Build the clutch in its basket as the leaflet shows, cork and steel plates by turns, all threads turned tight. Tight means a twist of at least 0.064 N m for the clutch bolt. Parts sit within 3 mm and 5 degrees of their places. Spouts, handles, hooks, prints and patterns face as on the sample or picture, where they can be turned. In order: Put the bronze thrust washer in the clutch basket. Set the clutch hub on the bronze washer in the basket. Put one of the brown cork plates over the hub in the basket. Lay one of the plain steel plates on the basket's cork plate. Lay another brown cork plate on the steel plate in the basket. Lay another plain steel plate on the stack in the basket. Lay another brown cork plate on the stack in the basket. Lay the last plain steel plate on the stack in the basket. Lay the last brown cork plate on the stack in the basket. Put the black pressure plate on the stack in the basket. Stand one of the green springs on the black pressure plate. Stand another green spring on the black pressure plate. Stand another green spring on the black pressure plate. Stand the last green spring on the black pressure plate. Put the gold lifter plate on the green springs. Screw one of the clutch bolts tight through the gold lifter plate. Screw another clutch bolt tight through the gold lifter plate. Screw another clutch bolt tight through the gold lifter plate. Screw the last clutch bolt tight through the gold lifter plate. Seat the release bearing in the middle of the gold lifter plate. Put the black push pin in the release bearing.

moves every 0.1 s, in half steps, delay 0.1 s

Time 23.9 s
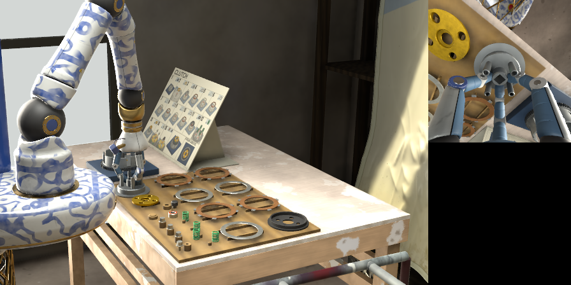C517 R443670709499600500447499585019t500478645i516513645m491505642e434537668

Rt500511496i488487493m504498498
Ri489486493
Rm505498498
hold
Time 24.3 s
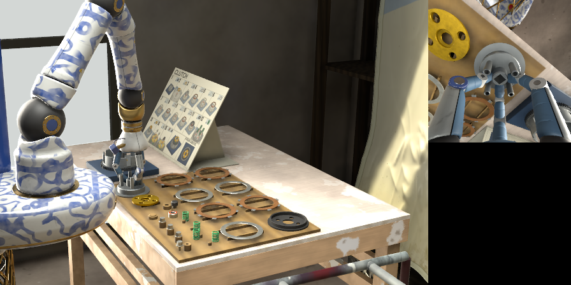C517 R443669709499600500447499585019t500478646i516513645m491505642e434537668

hold
Rt500512495i489485493m505498497
R502498499
hold
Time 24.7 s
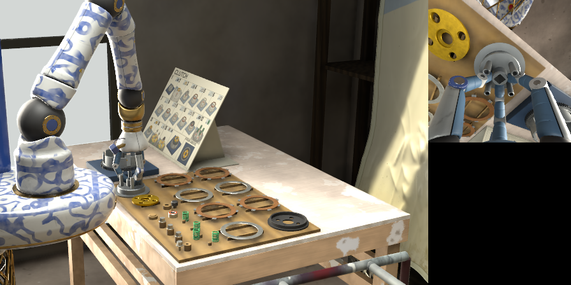C517 R443669709499600500447499585019t500478646i516513646m491505642e434537668

Ri489484492
hold
hold
R499486498t500511495i491485493m504500498
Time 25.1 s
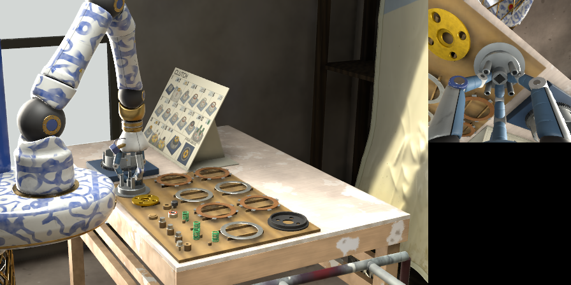C517 R443669709499600500447499585019t500478646i517512646m492505642e434537667

R498472501t500510496i492486494m502500499
R495458512500502500500t500509496i493486494m501501500
R493446527500508500500t500510496i491486494
R486444550500518500500t500512495i490486492m502499499
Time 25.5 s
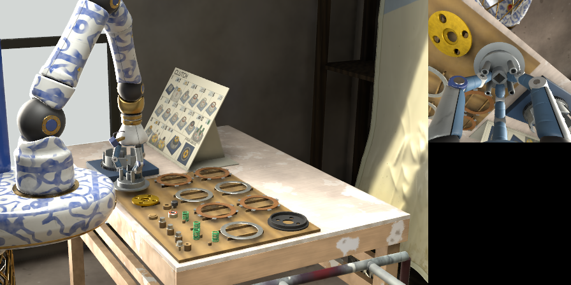C517 R442663710499600500448499585020t500477646i518511646m492506642e432534665

R480448573500526500500t500513495i488486492m503497498
R476454588500530500500i487486491
R476458595500532500500
R475466599500532500500m502498499
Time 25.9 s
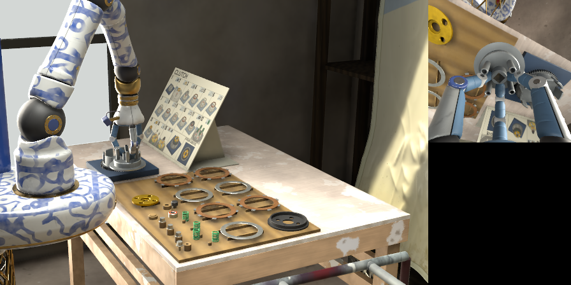C517 R438653726500600500465500594019t500477646i518510646m493505642e427533667

R474476602502532501500
R472486600502532501500
R474492595502530499500i488486492m501499499
R478500582502526499500
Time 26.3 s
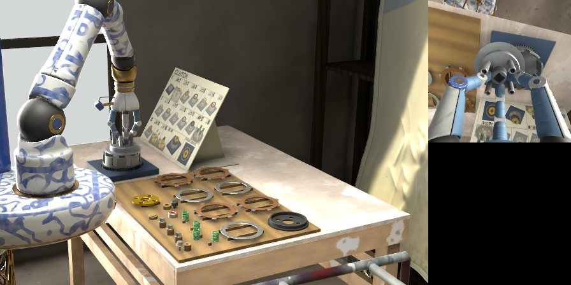C517 R433649748499600500489500599019t500477646i518510646m493505642e425539678

R485506561502520499500
R492512536502510499500
R496516516
R499512504m500498500
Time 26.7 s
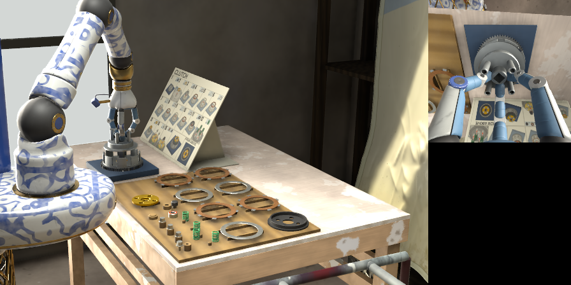C517 R430651759500600500500500600019t500477646i518510646m493505642e424546688

hold
hold
hold
hold
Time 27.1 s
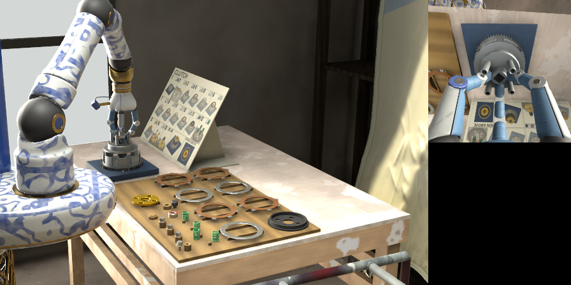C517 R430652760500600501500499600020t500477646i518510646m492504642e424547689

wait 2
R500498500498504501500
R502500501496510499500
R503502503496510499500
R501502502m500500499
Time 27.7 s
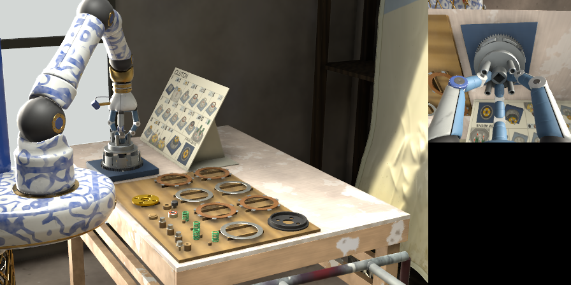C517 R430653760500600499505501600020t500477646i518510646m492504642e424548690

R500504500
R500508500
R500510500
R499508498
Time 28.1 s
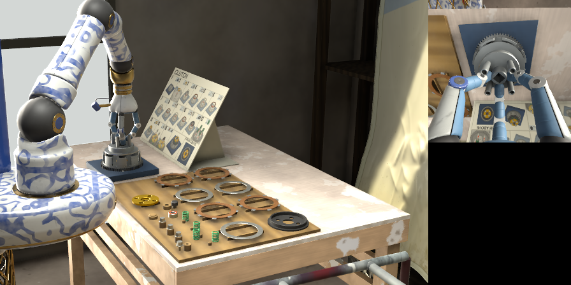C517 R430654760500600499506501600020t500477646i518510646m491505642e424549691

R499508498t501513494i489486492m500500501
R500508500
R500508500i488487493m505497498
R500508500
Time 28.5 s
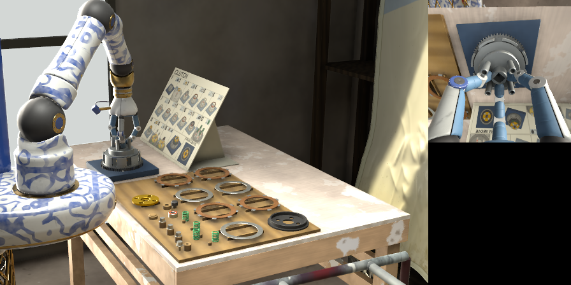C517 R430657760500600498506501600020t500477646i518511646m491505643e424550692

R500508500t501512495i489486493m501500499
R502510499i487485491
R501510498
R499508498
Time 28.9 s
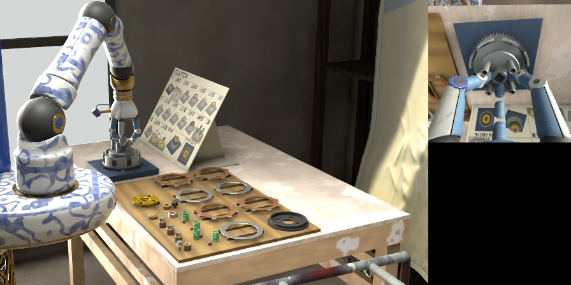C517 R431659760500600498506501600020t500477646i519511646m492505642e424551693

R500508500t501513494i488486492
R500508500
R500506500
Rt501512495
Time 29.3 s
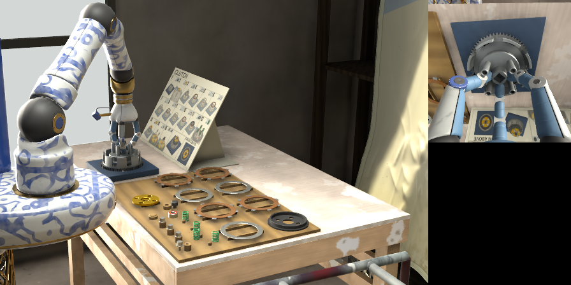C517 R431662760500600499506501600020t500478646i519511646m492505642e424552694

R500500500t500506498i494493497
Rt500501500i499500500m500499500
Rt500499500i501500500m499501500
Rt500499499i502501499m498501500
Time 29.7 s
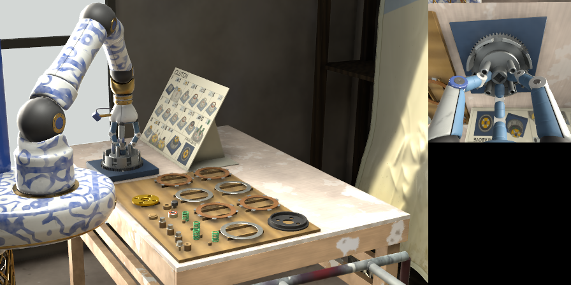C517 R431662760500600499506501600021t500476647i519512647m491505642e424553694

Rt500498499i502500499m497502500
Rt500498500i503501500
Rt500494500i505502500m490506502
Rt500496500m488507503
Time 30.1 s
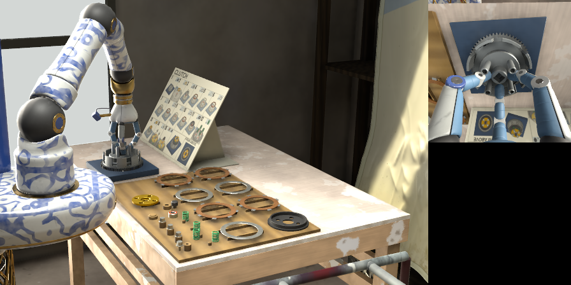C517 R430662760500600499506501600027t500474646i522513646m489506642e424553694

Rt500498500m489506503
Rm493504502
Rm496502502
hold
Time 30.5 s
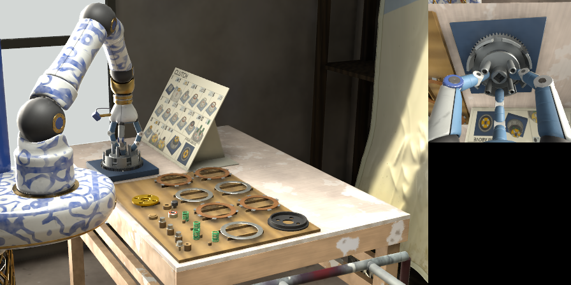C517 R430662760500600499506501600040t500471646i525514646m477513645e424553694

hold
R500488500m499501500
R501472498
R507454494
R517446487t500497500i503502500m497502500
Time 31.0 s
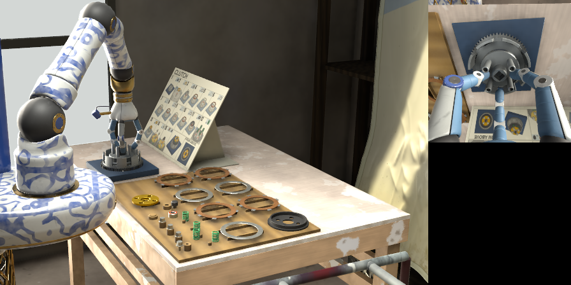C517 R431659760500600499506501600042t500471646i525514646m475514646e424551693

R534460473t500491500i508505500m492505500
R553480459t500486500i512507500m488507500
R572492447t500483500i515509500m485509500
R582498440500502500500t500482500i516509500m484509500
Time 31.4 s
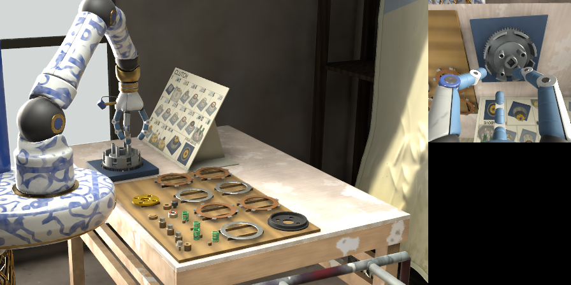C517 R437651755500600499506501600057t500463646i532518646m468518646e426546686

R580502439t500482500i517510500m483509500
R575504442t500482500i517509500m483509500
R566506449t500483500i516509500m484509500
R563506452
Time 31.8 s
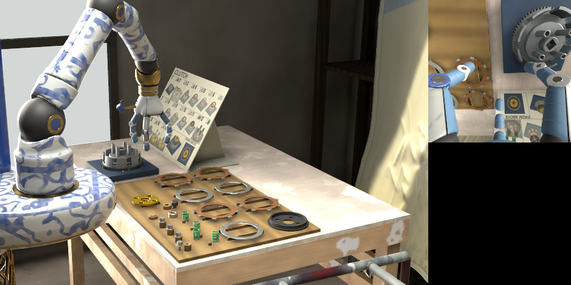C517 R454651742500600499506501600102t500440647i551530647m449529647e433543678

R570508448
R578512441
R585512435
R585512435502500499500
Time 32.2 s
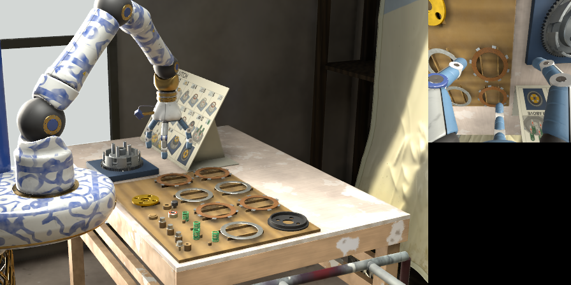C517 R469653731500600499506501600125t500429647i561535647m439535647e439542672

R585512435
R587512436
R587512436
R585512435
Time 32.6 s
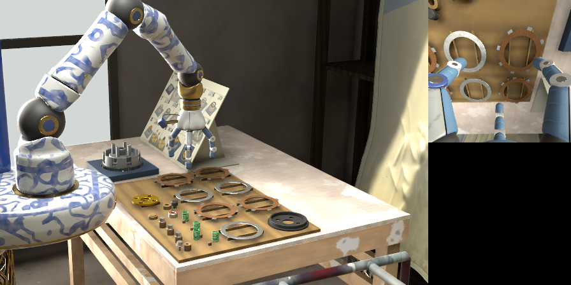C517 R487656717500600500506500600126t500429647i562535647m439535647e447544665

R585512435500502500500
R585512435
R585512435
R585512435
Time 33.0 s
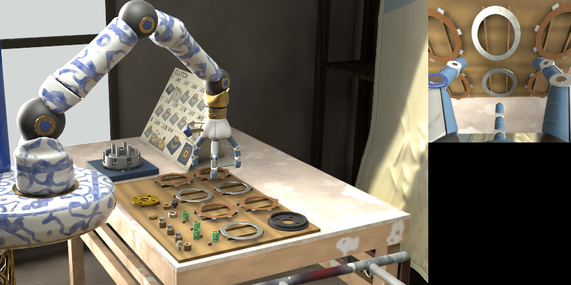C517 R506659703499600500507500600126t500429647i562535647m439535647e456549659

R585512435
R584512437
R573510445
R558510456
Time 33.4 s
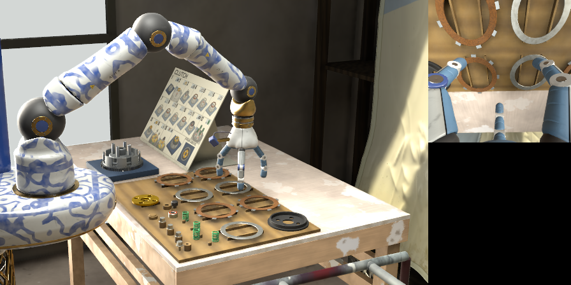C517 R524661689499600500507500600126t500429647i562535647m439535647e465556652

R541512469
R529516479
R517522487
R508524493
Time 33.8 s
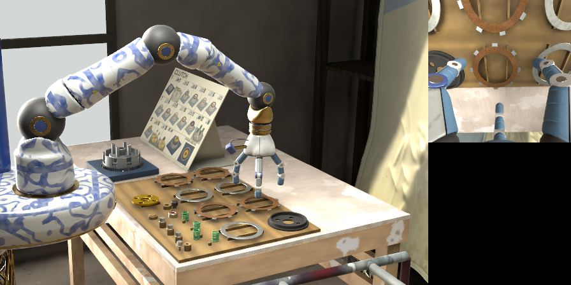C517 R534664681499600500507500600126t500429647i562535647m439535647e470562649

R503514497
hold
R500500500
hold
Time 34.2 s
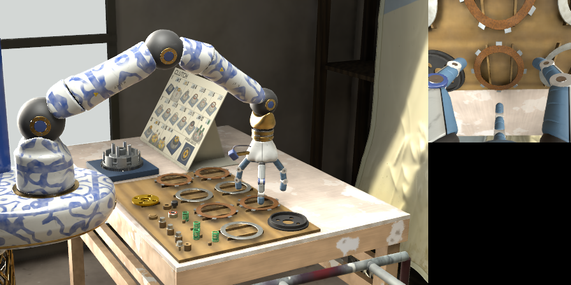C517 R535668680500600500507500600126t500429647i562535647m439535647e471565649

R500500500502500499500
hold
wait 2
R498508499
R497516497
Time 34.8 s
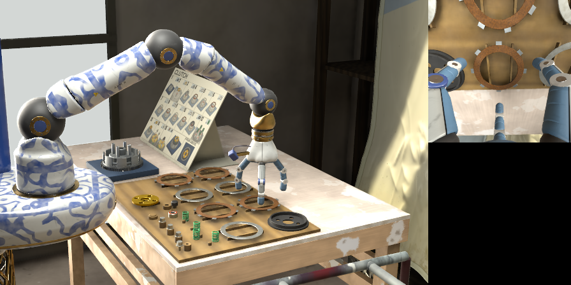C517 R535668680500600501507499600126t500429647i562535647m439535647e471564649

R499526498
R499530498
R500528500
R500520500
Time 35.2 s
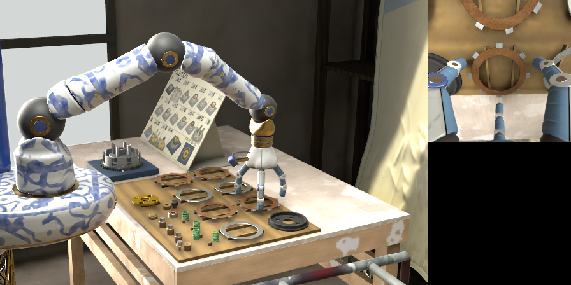C517 R534673680500600501507499600126t500429647i562535647m439535647e472567649

R500510500
hold
hold
Rt500504500i498499500m502499500
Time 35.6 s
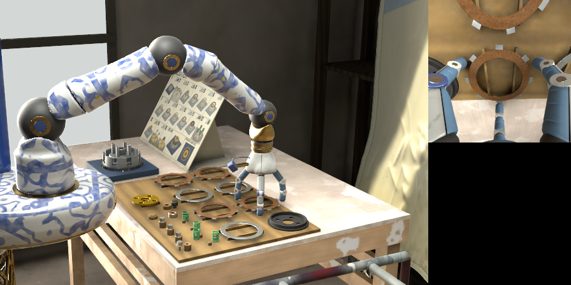C517 R534676680500600501507499600126t500429647i562535647m439535647e473568649

Rt500507500i496498500m504498500
Rt500506500i496498500m504498500
Rt500503500i496498500m504498500
Ri496498500m504498500
Rt500501500i496498500m504498500
Rt500502500i496498500m504498500
Rt500503500i496498500m504498500
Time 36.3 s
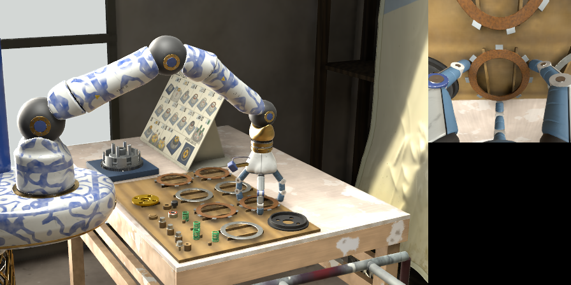C517 R534675680500600501507499600112t500436647i555532647m445532647e473568649

Rt500501500i496497500m501500500
Rt500502501m504497501
Rt500504501i494496501m507496501
Ri495497501
Rt500505500i493496501
hold
Rt500505500
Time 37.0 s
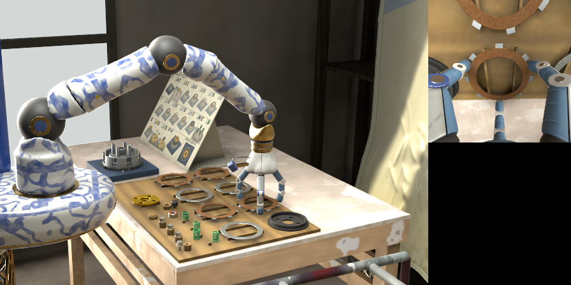C517 R534675680500600501507499600108t500437647i553530647m447530647e473568649

R500498500
R500488500
R498474501
R483460511
R466456525
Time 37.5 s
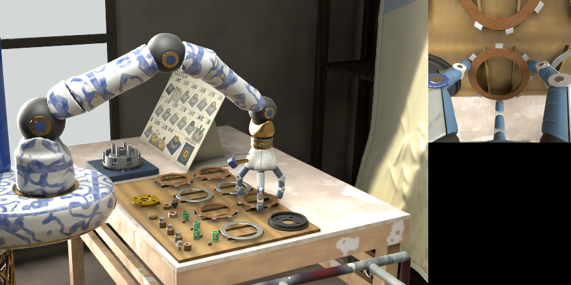C517 R534672680500600501507499600108t500437647i553531647m447530647e472567649

R442464542
R423476556
R415480565
R411482566501498502500
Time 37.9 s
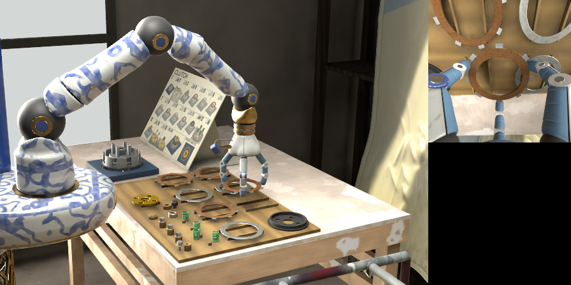C517 R521665690501600501507499600108t500437647i553531647m447530647e465557652

R411482564
R413482564
R413482564498498501500
R413482566
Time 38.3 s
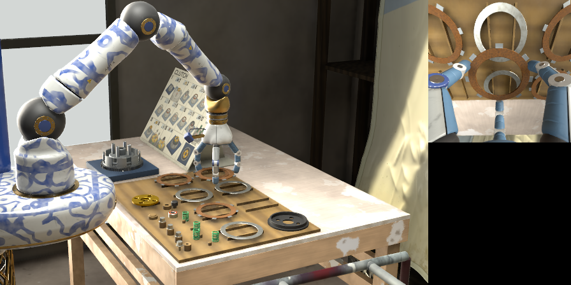C517 R502661704500600501506499600108t500437647i553531647m447530647e456549659

R413482566501498502500
R413482566
R411482564
R411480564500498500500
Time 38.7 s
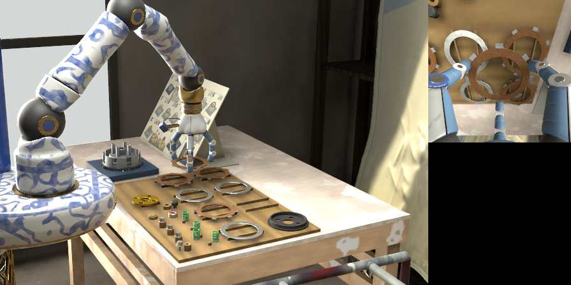C517 R483658718500600501505499600108t500437647i553531647m447530647e447544665

R413480564
R413482566501498502500m506496500
R413484566
R413484566500498500500
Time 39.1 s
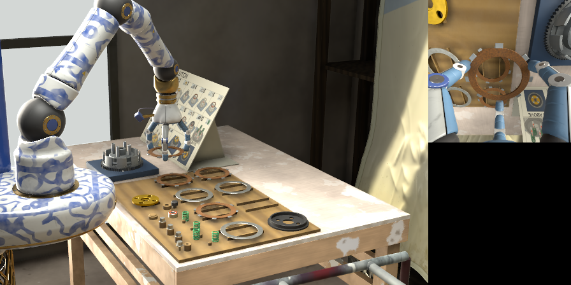C517 R465654732500600501504499600107t500437647i553531647m447530647e438542672

R411486564500498500500
R411490564501498502500
R411492566
R415496563
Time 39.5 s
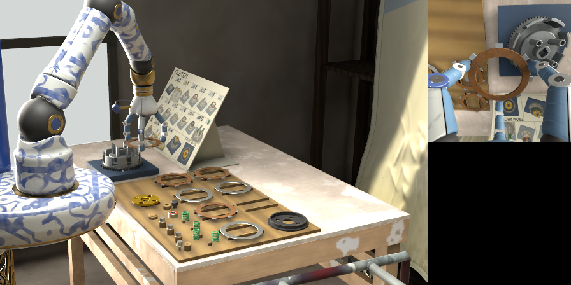C517 R446651746500600500503500600107t500437647i553531647m447530647e431542679

R424506554500498500500
R440514545i494495500
R461526530
R476536518
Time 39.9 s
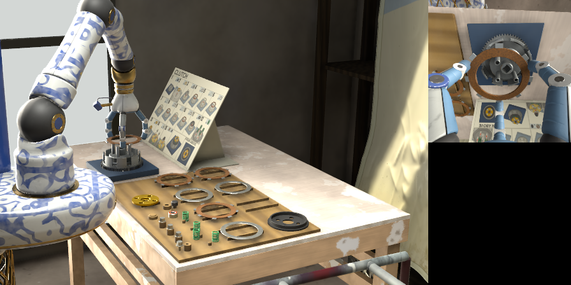C517 R431653757500600500502500600107t500437647i553530647m447530647e425546688

R490536507
R497528503
R500516500
R500506500
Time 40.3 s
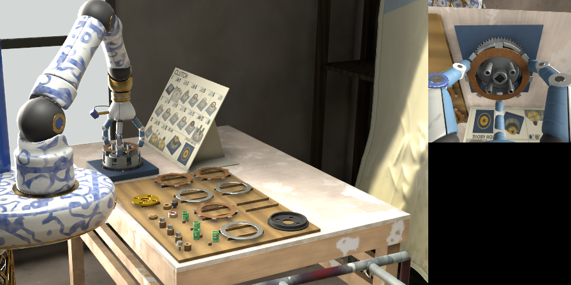C517 R429660759500600500502500600107t500437647i553530647m447530647e424550692

hold
hold
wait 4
R501500502499498498500
R501502504
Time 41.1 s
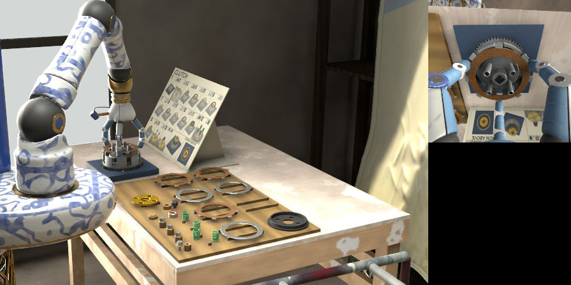C517 R429660759500600500502500600107t500437647i553530647m447530647e424551692

R501504504
R502504501500498500500
R502504499
R499504498
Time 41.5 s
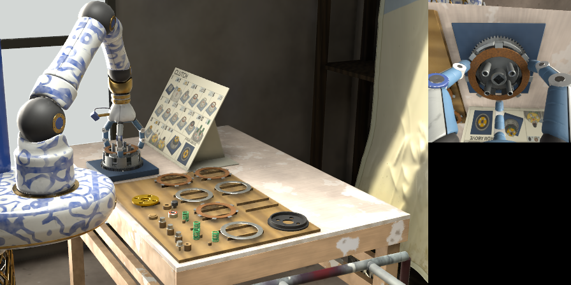C517 R429661760500600500500500600107t500437647i553530647m447530647e424551693

hold
R500500500t500503500i497498500m502498500
Rt500501500i500500501m500500501
Rt500499500i501500500m499501500
Rt500498500i501501500m499501500
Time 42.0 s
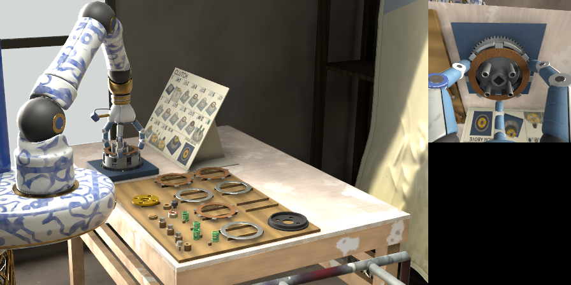C517 R429662760500600500500500600109t500436647i554531647m446530647e424552693

Rt500497500i502501500m498501500
Rt500497500i503501500m498501500
Ri503502500m497502500
hold
